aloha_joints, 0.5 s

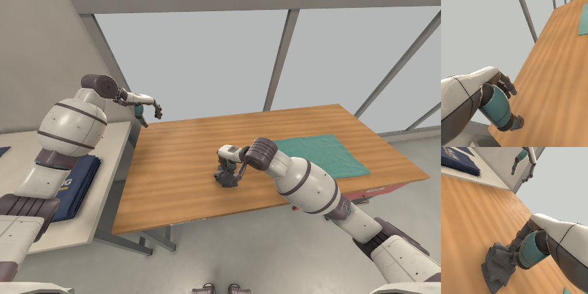R joints 41 37 -44 128 33 -72 19, 541 -26 923, 8 5 -100, 75 66 9, 4, tips 18 41 154, 30 64 155, 8 67 156. L joints 53 44 -19 95 61 -79 -12, 760 352 1026, 1 -1 -100, -85 52 -1, 60, tips 21 -18 153, 30 -98 155, 6 -98 154. Torso joints 527. Base. Head 0 49. Camera 158 0 1499, 66 0 -75, 0 -100 0
[0.918, 0.765, -0.326, 1.651, 1.063, -1.378, -0.205, 0.50, 0.021, -0.018, 0.153, 0.030, -0.098, 0.155, 0.006, -0.098, 0.154, 0.709, 0.653, -0.776, 2.236, 0.575, -1.261, 0.334, 0.03, 0.018, 0.041, 0.154, 0.030, 0.064, 0.155, 0.008, 0.067, 0.156, 0.527, 0.000, 0.000, 0.000, 0.000, 0.849]

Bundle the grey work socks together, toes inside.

[0.918, 0.765, -0.327, 1.651, 1.062, -1.378, -0.205, 0.50, 0.021, -0.018, 0.153, 0.030, -0.098, 0.155, 0.006, -0.098, 0.154, 0.554, 0.614, -0.757, 2.325, 0.246, -1.342, 0.583, 0.00, 0.026, 0.082, 0.137, 0.028, 0.039, 0.142, 0.007, 0.052, 0.148, 0.527, 0.000, 0.000, 0.000, 0.001, 0.849]
